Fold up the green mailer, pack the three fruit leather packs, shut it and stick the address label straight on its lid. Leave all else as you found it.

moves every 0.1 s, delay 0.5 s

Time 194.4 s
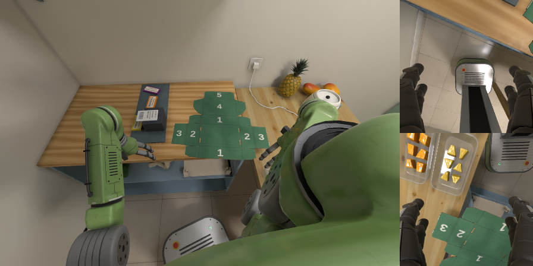C556 R581643323500600500408500461126t518426647i518574647m482574647r482426647e540608263 L434643317500600500592500539126t518574647i518426647m482426647r482574647e445604245 E477556

R500499499 L500499499
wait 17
R499500500 L499500499500499500500t500499500i500501500m500501500r500499500
R497501508t500506500i500494500m500494500r500506500 L497501502500493500500t500494500i500506500m500506500r500494500
R495501519t500512500i500489500m500489500r500511500 L495502505499486500500t500488500i500512500m500512500r500488500
R492502532500500501500i500489500m500489500r500511500 L491503509499477499500t500488500i500512500m500512500r500488500
R489503541500499502500t500509499i500489499m500489499r500511499 L488505512499470499500t500491500i500511500m500511500r500489500
R485504544t500506500i500489500m500489500r500511500 L487505514498467499500t500494500i500511500m500511500r500489500e493500517
R482504543500500501500t500505500i500489500m500489500r500511500 L487505514498467499500t500495500i500511500m500511500r500489500e493495517
R477503541500500501500t500506500i500488500m500488500r500512500e505498530 L486505512498467499500t500495500i500511500m500511500r500489500e493495515
R473503537500499502500t500507500i500489499m500489499r500511499e501495526 L486505511498467500500t500494500i500511498m500511498r500489498e492495514
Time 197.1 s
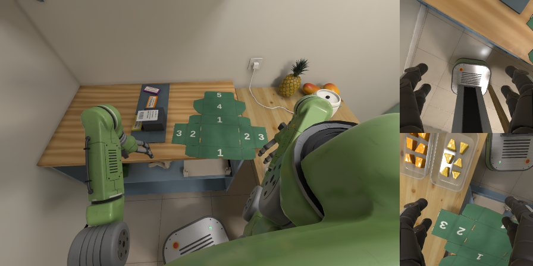C555 R579643329500600500408500461115t518435647i518566647m482566647r482434647e542608266 L432643319500600499585500553114t518565647i518435647m482435647r482565647e445605247 E477556

R467504533t500508500i500489494m500489494r500511494e497495523 L486505512499467500500t500492500i500511494m500511494r500489494e492495514
R464505529t500508500i500488488m500488488r500512488e494495520 L486505513499467499500t500492500i500512489m500512489r500488489e491499515
R460505525501500502500t500508498i500487485m500487485r500513485e492495516 L486505512499467499500t500491498i500513486m500513486r500487486
R458505522t500509495i500489489m500489489r500511489e491498516 L487505512498467499500t500491494i500511489m500511489r500489489e495505508
R456505519501499502500t500509491i500490494m500490494r500510494 L487505513498467500500t500491491i500510494m500510494r500490494
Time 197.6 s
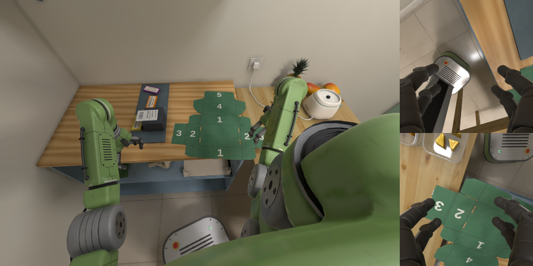C556 R569646351497600497409497460088t518445647i518549647m482549647r482451647e547608282 L425646326504600496539502592088t518555647i518451647m482451647r482549647e441604255 E477556

R456505517500499502500t500510488i500497498m500497498r500503498 L487504513498467499500t500491488i500502498m500502498r500498498
R455505517t500511489i500496500m500496500r500504500 L486505512498466499500t500489489i500504499m500504499r500496499
R456505517500499502500t500510492i500498500m500498500r500502500 L487505512499467499500t500490493
R456505517t500508496 L487505512499467500500t500492496
R456505517500500502500t500499502i500493498m500493498r500507498 L487504512498467500500t500501502i500507498m500507498r500493498
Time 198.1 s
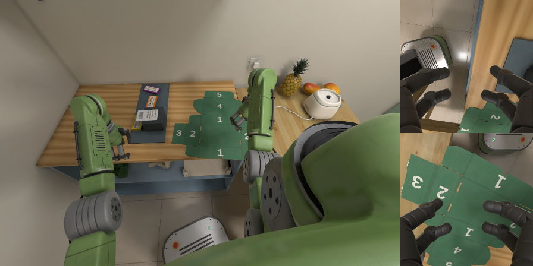C556 R549648366495600497409494459056t518458644i518530631m482530631r482470631e544604293 L419649333508600496479506598055t518541643i518470632m482470632r482530632e437603263 E477556

R456505517500500502500t500503500i500499500m500499500r500501500 L487505512498467499500t500497499i500501500m500501500r500499500
R456505517501499502500 L487505512499466499500
R456505517501499502500t500503498i500503501m500503501 L487505513499466499500t500497498i500497501m500497501r500503501
R457505517500500502500 L487504512498467499500
R457505517500500502500r500499500 L487504512498467500500
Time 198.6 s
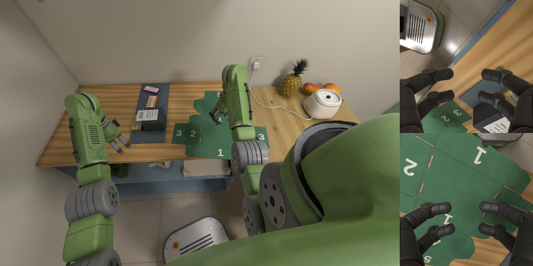C556 R525652376493600495410492458036t518473630i518525631m482525631r482475631e537606302 L412652340511599498426510567036t518527631i518475630m482475630r482525630e431606270 E477556

R457505517 L487505512498467500500
R457505517501499502500 L487505512498467499500
R458504517501499503500 L488504511499468499500
R469503512 L492503508499476500500
R482501507 L495502504500485500500
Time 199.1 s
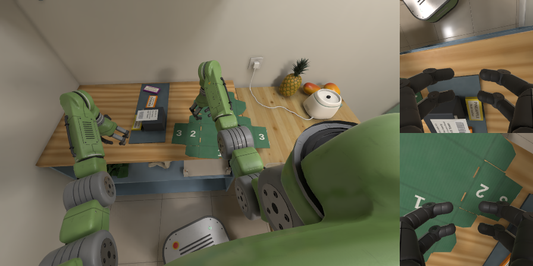C556 R502655386491599494410489457034t518475630i518525631m482525631r482476630e528605314 L405655348514599502401513511034t518525630i518475630m482475630r482525630e426608276 E477556

R494500502
hold
R502500498500500501500 L501498499
hold
hold
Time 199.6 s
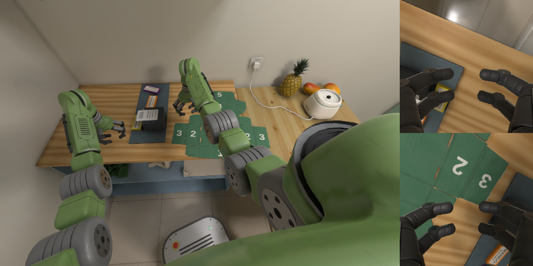C556 R482658394488599494411487456034t518475630i518525631m482525631r482475631e517598325 L399658354513599505410514459034t518525630i518475630m482475630r482525630e423607280 E477556

R500499499
hold
R501498498 L500498497
R501497497
L501498497
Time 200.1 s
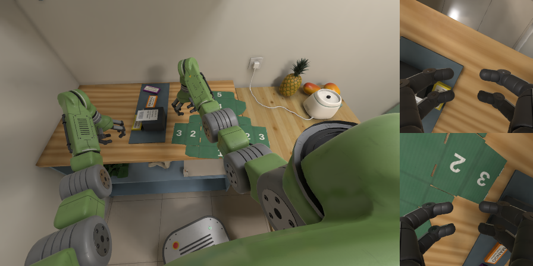C556 R480658395487599494411486456034t518475630i518525631m482525631r482475631e516598326 L399658355513599506411514457034t518525630i518475630m482475630r482525630e422607281 E477556

hold
hold
hold
B501499497
B502498486
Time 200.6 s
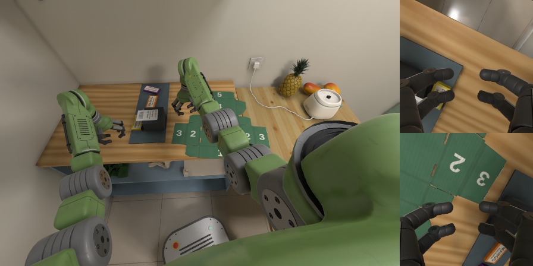C556 R480657394487599494411486456034t518475630i518525631m482525631r482475631e516598326 L399658354513599506411514457034t518525630i518475630m482475630r482525630e423607280 E477556

B505495472
L502499500 B508493457
B510491446
B511489436
B512487430
B513487426
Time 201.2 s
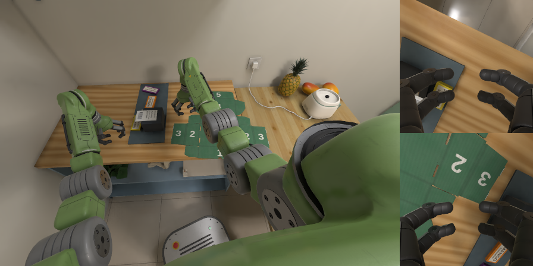C556 R481657395487599494411486456034t518475630i518525631m482525631r482475631e516598326 L399658354513599506411514457034t518525630i518475630m482475630r482525630e423607281 E477556

B513487427
B512488431
B511489437
L500499498500499500500 B509491447
B507493460
